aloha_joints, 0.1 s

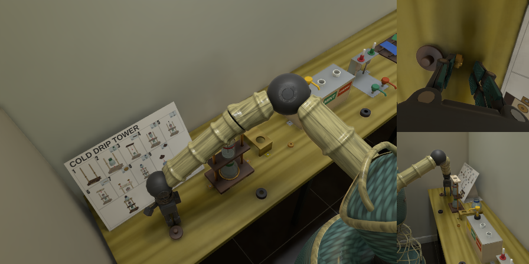R joints 119 -18 63 90 123 58 2, 520 391 782, 0 0 -100, 100 -1 0, 42. Torso joints 482. Camera -29 366 1885, 62 -14 -77, -35 -93 -10
[2.082, -0.320, 1.100, 1.568, 2.154, 1.009, 0.034, 0.37, 0.482]

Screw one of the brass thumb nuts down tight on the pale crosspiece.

[2.087, -0.316, 1.107, 1.569, 2.157, 1.017, 0.032, 0.37, 0.482]
